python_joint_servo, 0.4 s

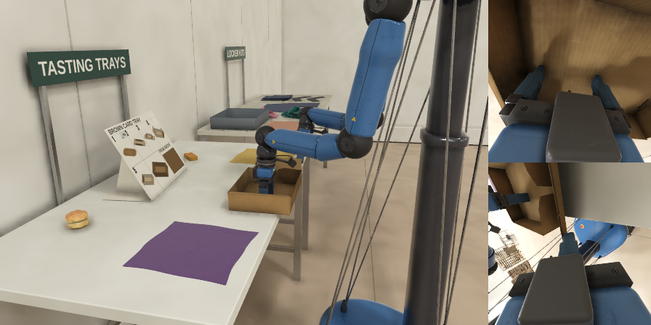R joints 36 -3 95 39 -113 -32, 362 -266 72, 5 68 -73, 10 -73 -67, 0. L joints -25 4 87 0 -92 28, 426 54 15, 0 0 -100, 5 -100 0, 94. Torso joints 780. Base. Camera 115 1313 531, 28 -92 -28, -96 -29 -2
right.servo_j([0.635, -0.045, 1.651, 0.673, -1.974, -0.564])
right.gripper.move(0.000)
left.servo_j([-0.435, 0.078, 1.520, 0.001, -1.599, 0.485])
left.gripper.move(0.094)
torso.move(0.780)
base.move(0.000, 0.000, 0.000)

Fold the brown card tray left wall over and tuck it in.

right.servo_j([0.629, -0.009, 1.572, 0.766, -1.995, -0.556])
left.servo_j([-0.433, 0.083, 1.480, 0.002, -1.571, 0.484])
